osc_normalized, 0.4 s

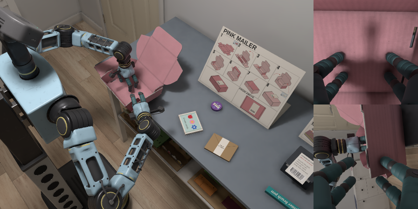R 372 -154 938, 38 87 -33, -13 -30 -95, 40, tips 18 -26 131, 19 31 132, -19 25 131, -19 -25 131. L 456 46 817, 0 0 -100, 6 100 0, 65, tips 19 39 131, 19 -42 131, -19 -39 131, -19 40 131. Base. Camera -56 -857 1981, 36 48 -80, 76 -65 -4

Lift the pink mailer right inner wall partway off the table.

[0.015, 0.295, 0.019, 0.057, -0.022, 0.121, 0.35, 0.000, 0.000, 0.000, 0.000, -0.028, -0.001, 0.000, 0.000, 0.000, 0.000, 0.000, 0.000, 0.000, 0.000, 0.000, 0.000, 0.000, 0.000, -0.24, 0.000, 0.000, 0.000, 0.000, -0.005, -0.006, 0.000, 0.000, 0.000, 0.000, 0.007, -0.004, 0.000, 0.000, 0.000]
